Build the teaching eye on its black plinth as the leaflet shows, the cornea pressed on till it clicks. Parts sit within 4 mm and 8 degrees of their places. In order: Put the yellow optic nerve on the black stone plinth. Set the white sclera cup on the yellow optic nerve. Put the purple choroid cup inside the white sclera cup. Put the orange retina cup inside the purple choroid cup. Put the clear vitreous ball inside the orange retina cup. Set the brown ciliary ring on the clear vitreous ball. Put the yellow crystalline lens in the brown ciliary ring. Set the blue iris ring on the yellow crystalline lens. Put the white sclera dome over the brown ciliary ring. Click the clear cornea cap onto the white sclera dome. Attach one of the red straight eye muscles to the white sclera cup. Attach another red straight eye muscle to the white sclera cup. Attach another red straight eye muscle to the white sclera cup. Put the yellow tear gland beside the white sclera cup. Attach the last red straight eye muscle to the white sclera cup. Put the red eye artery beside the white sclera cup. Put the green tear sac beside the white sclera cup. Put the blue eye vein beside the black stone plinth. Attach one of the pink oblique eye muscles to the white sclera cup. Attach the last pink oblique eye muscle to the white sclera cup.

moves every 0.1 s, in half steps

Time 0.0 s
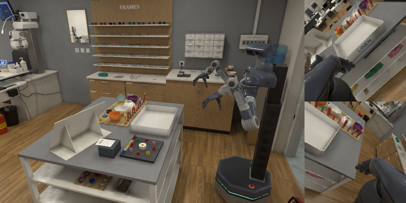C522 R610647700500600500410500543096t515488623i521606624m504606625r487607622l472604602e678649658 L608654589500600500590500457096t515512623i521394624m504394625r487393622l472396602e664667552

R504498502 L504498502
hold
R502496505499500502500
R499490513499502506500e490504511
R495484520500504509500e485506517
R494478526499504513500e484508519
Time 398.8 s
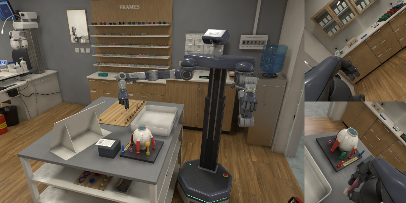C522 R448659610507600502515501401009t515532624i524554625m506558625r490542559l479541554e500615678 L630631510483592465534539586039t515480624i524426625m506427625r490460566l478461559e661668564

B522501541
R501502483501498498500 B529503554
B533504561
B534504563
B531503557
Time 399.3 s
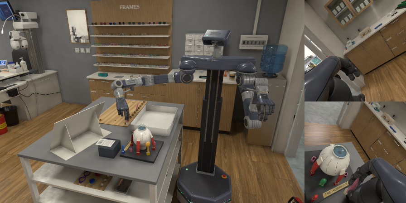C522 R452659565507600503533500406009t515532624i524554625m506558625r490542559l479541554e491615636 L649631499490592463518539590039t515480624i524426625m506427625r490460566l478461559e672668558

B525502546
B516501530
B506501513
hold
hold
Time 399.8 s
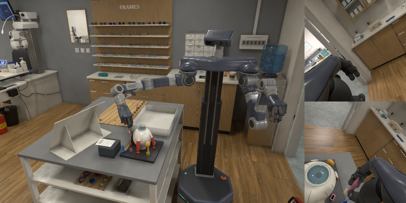C522 R460659537506600504544500410009t515532624i524554625m506558625r490542559l479541554e490615617 L663631495494592461507539592039t515480624i524426625m506427625r490460566l478461559e678668556

hold
hold
hold
hold
hold
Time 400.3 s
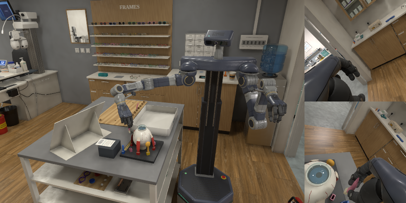C522 R460659537507600504544500410009t515532624i524554625m506558625r490542559l479541554e490615616 L663631495494592462507539592039t515480624i524426625m506427625r490460566l478461559e677668556

hold
R503520501
R502546496 L503500501
R503568493
R506582494
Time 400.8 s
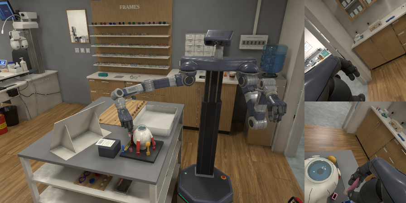C522 R460668536507600504544500410009t515532624i524554625m506558625r490542559l479541554e491620615 L663631495494592462507539592039t515480624i524426625m506427625r490460566l478461559e677668556

R508588497e511540491
R510582501e509534492
R510562501e509530492
R510542501e506520494
R506520501
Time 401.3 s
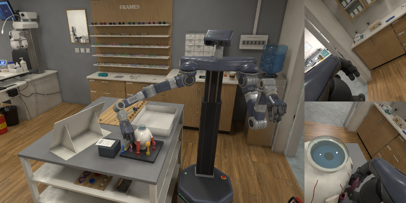C522 R462688536507600504544500410009t515532624i524554625m506558625r490542559l479541554e493629613 L663631495494592462507539592039t515480624i524426625m506427625r490460566l478461559e677668556

R504506502
hold
hold
hold
R500498507496498505500
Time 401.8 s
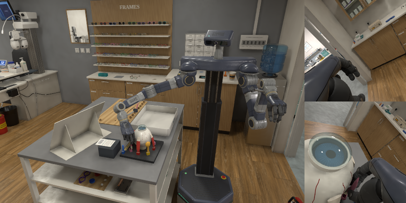C522 R462689536507600503544500410009t515532624i524554625m506558625r490542559l479541554e494629614 L663631495494592461507539592039t515480624i524426625m506427625r490460566l478461559e677668556

R498500511494498509500
R498502511494498509500
R502502506
R503502501
R503504501
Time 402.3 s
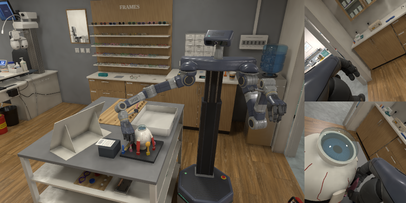C522 R461690537501600500546499411009t515532624i524554625m506558625r490542559l479541554e494631617 L663631495494592461507539592039t515480624i524426625m506427625r490460566l478461559e677668556

R503504501
R501502502
R503504501
R504506502
R504508502
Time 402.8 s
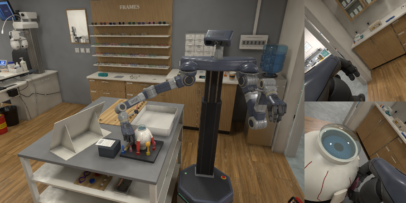C522 R461692537501600500546499411009t515532624i524554625m506558625r490542559l479541554e494631617 L663631495494592461507539592039t515480624i524426625m506427625r490460566l478461559e677668556

R501510502
R501510502
R502508503
R504508502
hold
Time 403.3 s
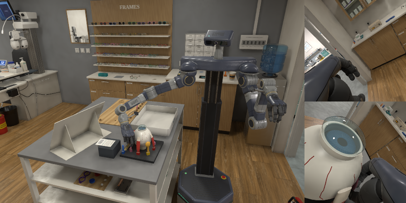C522 R461695537501600500546499411009t514532624i524554625m506558625r490542559l479541554e495633616 L663631495494592462507539592039t515480624i524426625m506427625r490460566l478461559e677668556

hold
hold
R501500502t500502499i500499500m500498499
Rt501500500i500499500m500499500
Rt500498500i500502500m500502500
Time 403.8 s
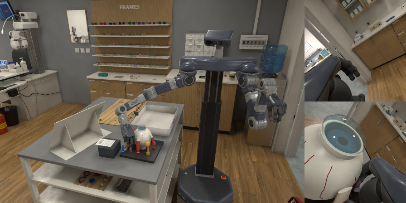C522 R461695537501600500546499411010t515531624i524554626m506558625r490542559l479541554e495633616 L663631495494592462507539592039t515480624i524426625m506427625r490460566l478461559e677668556

Rt500497500i500503500m500503500
Rt500496500i500505500m500504500
Rt500493500i500513500m500509500r500500502l500499501
Rt500488500i500515500m500513500l500499502
Rt500492500i500514500r500500503l500500503
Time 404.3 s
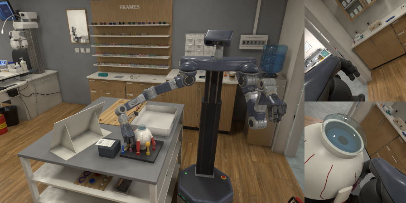C522 R461695537501600500546499411029t514523624i524566625m506568625r490541561l479540555e495633616 L663631495494592462507539592039t515480624i524426625m506427625r490460566l478461559e677668556

Rl500500503
Rr500500502
Rr500500502l500500502
Rl500500501
Rr500500502
Rr500499501l500499501
R504486502
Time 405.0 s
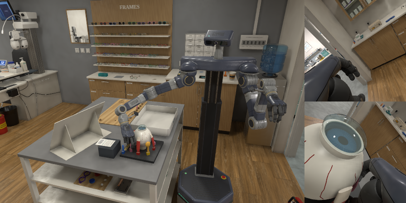C522 R461695537501600500546499411040t514519624i524574626m506574625r490541565l478540558e495633616 L663631495494592462507539592039t515480624i524426625m506427625r490460566l478461559e677668556

R502464503r500499501
R501444504
R499432506e489466512
R494430513500502500500
R487436528
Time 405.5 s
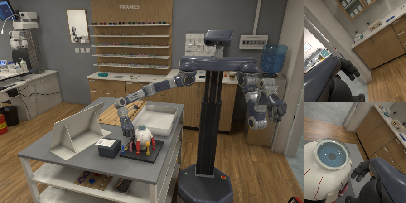C522 R460681538501600500545499411040t514519624i524574626m506574625r490540566l478539559e493627620 L663631495494592461507539592039t515480624i524426625m506427625r490460566l478461559e677668556

R478450546500504500500
R470466566502506499500
R465484581502506499500e502488539
R466498590502506499500e507494543
R468508593502508499500e509500542
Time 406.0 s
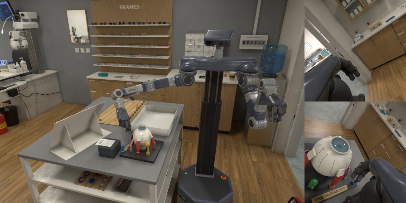C522 R452674557502600501541500409040t514519624i524574626m506574625r490540566l478539559e493623630 L663631495494592461507539592039t515480624i524426625m506427625r490460566l478461559e677668556

R474516594501508497500e511502541
R479522591501508497500
R484524588502506499500
R489524574502506499500
R494520557501504497500
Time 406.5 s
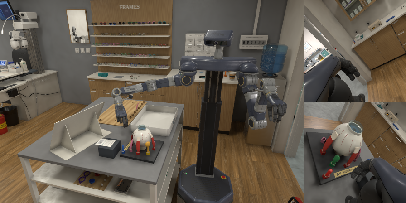C522 R446680580504600501534500406040t514519624i524574626m506574625r490540566l478539559e498626641 L663631495494592462507539592039t515480624i524426625m506427625r490460566l478461559e677668556

R499510534501502497500
R502504513
hold
R503498501
hold
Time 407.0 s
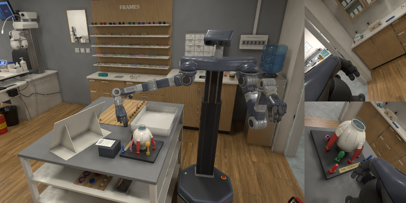C522 R446682585505600501533500406040t514519624i524574626m506574625r490540566l478539559e498626642 L663631495494592462507539592039t515480624i524426625m506427625r490460566l478461559e677668556

B500500497
B498500488
B496500475
B495499462
B494499451
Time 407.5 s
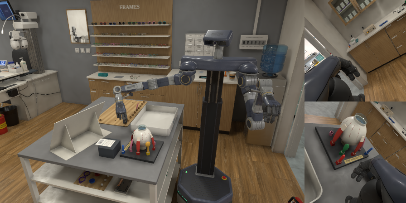C522 R443682602505600501525500403040t514519624i524574626m506574625r490540566l478539559e500626652 L652631493491592462515539591039t515480624i524426625m506427625r490460566l478461559e673668553

B492499441
B491500433
B491500429
B491499426
B491499426
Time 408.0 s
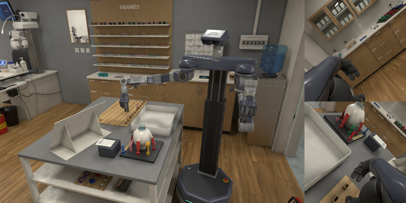C522 R444682654505600500499500400040t514519624i524574626m506574625r490540566l478539559e512626686 L617631494481592466539539584039t515480624i524426625m506427625r490460566l478461559e654668547

B491500428
B491500433
B492499440
B493499450
B495499461
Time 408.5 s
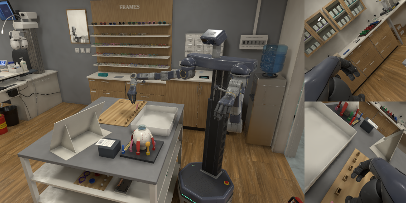C522 R456682697505600498476500403040t514519624i524574626m506574625r490540566l478539559e530626715 L589631503474592471557539573039t515480624i524426625m506427625r490460566l478461559e635668546

B497500473
B498500486
hold
hold
hold
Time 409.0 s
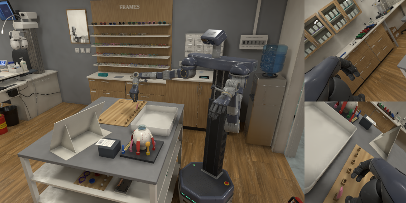C522 R459682704505600498472500404040t514519624i524574626m506574625r490540566l478539559e535626720 L584631505473592472559539571039t515480624i524426625m506427625r490460566l478461559e631668546

hold
R505514508
R507530515500502500500
R507534515
R506526513
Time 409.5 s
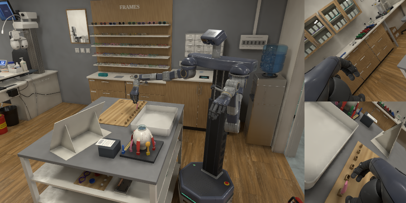C522 R460688707505600498472500404040t514519624i524574626m506574625r490540566l478539559e535629719 L584631505473592472559539571039t515480624i524426625m506427625r490460566l478461559e631668546

R503514508
R503504503
hold
hold
R503512493501502503500t501504500i500495500m500496500
R504530484t501505500m500495500
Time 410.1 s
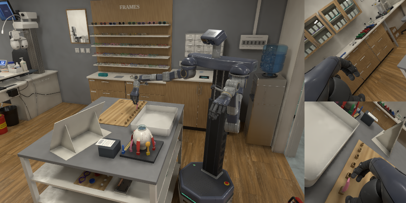C522 R460691707504600499471500404038t515520624i524573626m506573625r490540566l478539559e535630719 L584631505473592472559539571039t515480624i524426625m506427625r490460566l478461559e631668546

R504538489t500505500i500494500m500495500
R504534495t500504500i500494500m501495500
R504520500t500504500i500494500m501495500
Rt500504500i500494500m500495500
Rt500504500i500494500m500495500
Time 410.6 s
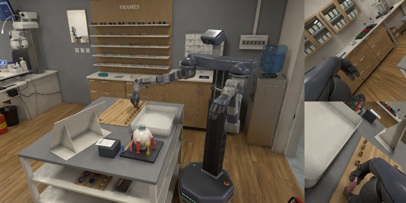C522 R460698705504600499471500404022t515527624i524564626m507565625r490540566l478539559e535634717 L584631505473592472559539571039t515480624i524426625m506427625r490460566l478461559e631668546

Rt500504500i500494500m500495500
Rt500505500i500494500m500495500
Rt500505500i500494500m500495500
Rt500505500i500494500m500495500
Rt500501499m500499499
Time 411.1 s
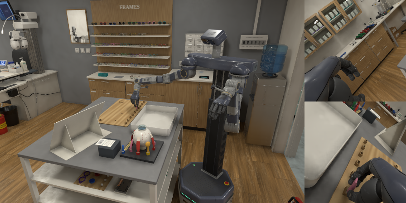C522 R460698705504600499471500404011t515531625i524556626m506559626r490540566l478539559e535634717 L584631505473592472559539571039t515480624i524426625m506427625r490460566l478461559e631668546

Rt500506498i499497498m500497498r500500499
Rt501512496i498496497m499495497r500500497l501500497
Rt501515496i498496498m499494498
Rt502513496m499494497r500500497
R503494499t502511497r500500497l501501498
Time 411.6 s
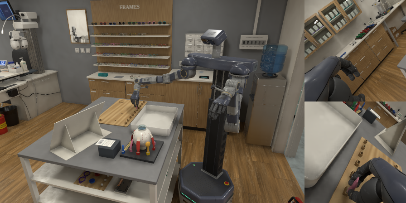C522 R460698705504600499471500404008t515534624i523554625m506559626r490540563l479539557e536634717 L584631505473592472559539571039t515480624i524426625m506427625r490460566l478461559e631668546

R503476499t502509497m500494497l501501498e501484509
R503452499t501508498i499496499r500500497l500500498
R504436489502502494500t501507498i500497499r500500497l500500498
R507432475504504489500i500498499m500495498l500500498
R511438455508508484500r499501498l500501498
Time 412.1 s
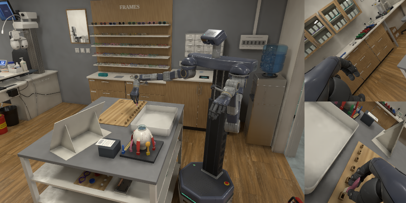C522 R461686703508600500470503405007t515533624i524553625m506559625r491540559l479540553e536628720 L584631505473592472559539571039t515480624i524426625m506427625r490460566l478461559e631668546

R513448438512514479500t500506498
R509456431517518479500l500501499e484464503
R509464431520522480500r500501499l500501499
R508468434519526484500t500506499
R504470438519528490500
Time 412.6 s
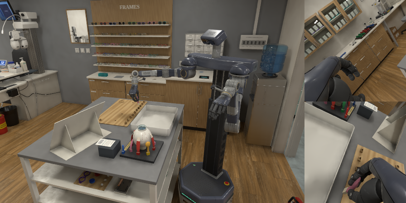C522 R463674685527595513455524414008t515533624i524553625m506559625r490541557l478541552e533620721 L584631505473592472559539571039t515480624i524426625m506427625r490460566l478461559e631668546

R502472443519530496500
R501474447517532500500
R500476451514532503500e490466498
R498476454512534507500e487468495
R497476458509534510500e493476497
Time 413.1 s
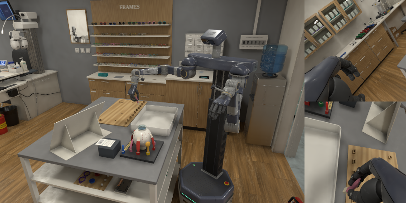C522 R463668671532593518432536436008t515533624i524553625m506559625r490541557l478542552e529612720 L584631505473592472559539571039t515480624i524426625m506427625r490460566l478461559e631668546

R495476462506534513500e494480498
R495478464503534514500e494480498
R494476466501532515500t499506498i500499499r500501500
R495476468500532517500
R496478471498532516500l500500501
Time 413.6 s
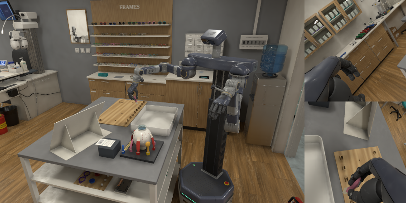C522 R460662661524596512412527461007t515534624i524554625m506559625r490542557l478542551e528606719 L584631505473592472559539571039t515480624i524426625m506427625r490460566l478461559e631668546

R497480473495532518500t499505499i499499500
R497480475493530519500
R498482478493530519500e498490499
R497486480491530518500e499492502
R498492482489528517500
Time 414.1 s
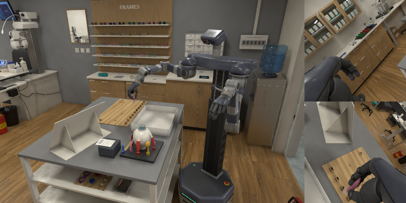C522 R458657654509600501401509487008t515533624i523554625m506559626r490542557l478542552e529604719 L584631505473592472559539571039t515480624i524426625m506427625r490460566l478461559e631668546

R499500485489524517500
R502512490492516514500
R502520494495510509500
R503514497497506503500
hold
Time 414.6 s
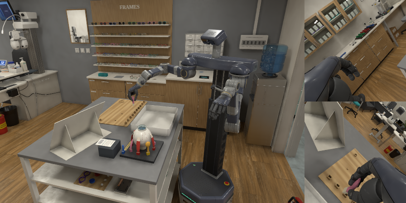C522 R457660651499600494400499502008t515533624i523554625m506559626r490542557l478542552e529609720 L584631505473592472559539571039t515480624i524426625m506427625r490460566l478461559e631668546

hold
B500501501
B496508507
R503498499 B490521519
B483534531
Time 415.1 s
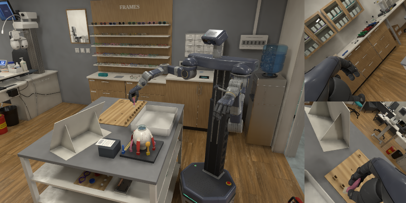C522 R461662643500600494400500498008t515533624i523554625m506559626r490542557l478542552e531609716 L593631502475592471557539573039t515480624i524426625m506427625r490460566l478461559e638668545

B478543540
B476548543
B477546542
B481538535
Rt500506498m500494497 B487525524
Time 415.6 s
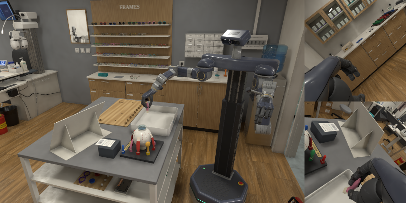C522 R490659610499600494401498483008t515533624i523554625m506559626r490542557l478542552e545609693 L642631490478592468545539580039t515480624i524426625m506427625r490460566l478461559e676668540

B494511511
hold
hold
hold
hold
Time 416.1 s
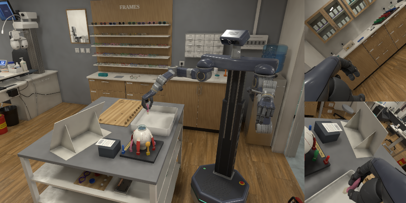C522 R489661609500600494402499482008t515533624i523554625m506559625r490542557l478542552e547609690 L642631490479592467545539581039t515480624i524426625m506427625r490460566l478461559e681668540

hold
hold
hold
hold
hold
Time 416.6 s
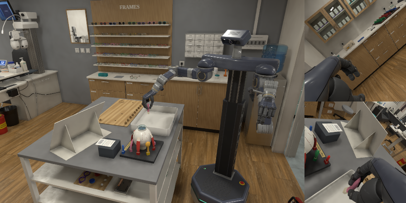C522 R490660609500600494402499482008t515533624i523554625m506559625r490542557l478542552e547609690 L643631490479592467544539581039t515480624i524426625m506427625r490460566l478461559e681668540

R505492492500506500500
R508486479500514500500
R511492464500522500500
R510502457499530502500
R509510451500534500500
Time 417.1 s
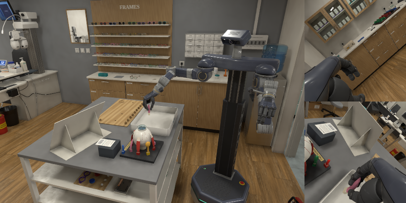C522 R491660601499600493400499501008t515533624i523554625m506559625r490542557l478542552e541609682 L643631490479592467544539581039t515480624i524426625m506427625r490460566l478461559e681668540

R511514448500534500500e455502425
R514518447500534500500
R513518449500536500500
R513522449500536500500
R511522448499534502500
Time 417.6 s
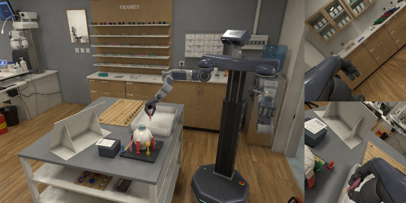C522 R494666586497600494406499534008t515533624i523554625m506559625r490542557l478542552e531612661 L643631490479592467544539581039t515480624i524426625m506427625r490460566l478461559e681668540

R513524449500534500500
R513524449500534500500e489514413
R511526448500534500500
R511526448500534500500
R513528449499534502500
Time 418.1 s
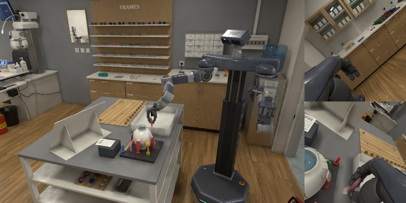C522 R497673572495600495422500563008t515533624i523554625m506559625r490542557l478542552e528617637 L643631490479592467544539581039t515480624i524426625m506427625r490460566l478461559e681668540

R511530448499536502500
R511532448500536500500
R511534448500534500500
R511536453499532502500
R510538457499530502500
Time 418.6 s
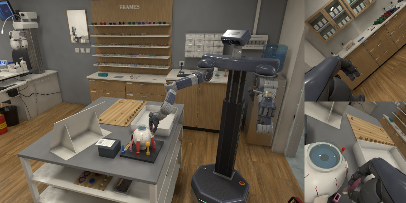C522 R499682559494600497444499583008t515533624i523554625m506559625r490542557l478542552e534623614 L643631490479592467544539581039t515480624i524426625m506427625r490460566l478461559e681668540

R509536468497522501500
R507530478498514499500
R503516492500508500500
R503504499
hold
hold
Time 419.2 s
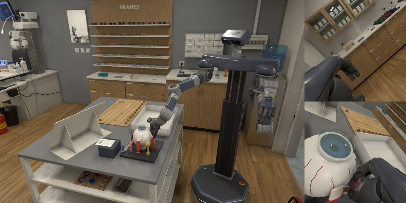C522 R500689553493600497455500589008t515533624i523554625m506559625r490542557l478542552e540625603 L643631490479592467544539581039t515480624i524426625m506427625r490460566l478461559e681668540

R500500504501500498500
R496502507504500493500
R494502506506500490500t499505498i501500500
R496502507507500488500
R497502508505500492500
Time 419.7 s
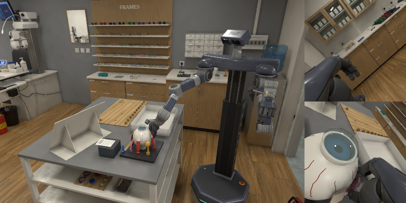C522 R499690554499600501455499590008t515533624i524554625m506559625r490542557l478542552e542625600 L643631490479592467544539581039t515480624i524426625m506427625r490460566l478461559e681668540

R500502504
R501504503t499503500i499500500m500495498r500500501
Rl501499501
R502504501r500499502
R502504501
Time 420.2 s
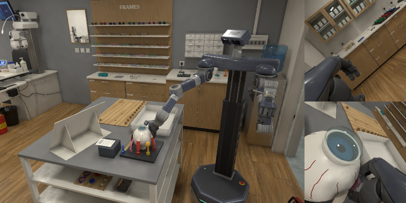C522 R498691555502600503455499590009t514532624i524554625m506559625r490542558l479541553e543625598 L643631490479592467544539581039t515480624i524426625m506427625r490460566l478461559e681668540

R503504502
R502506504
R502510504
R502510504
R502510504t500505498
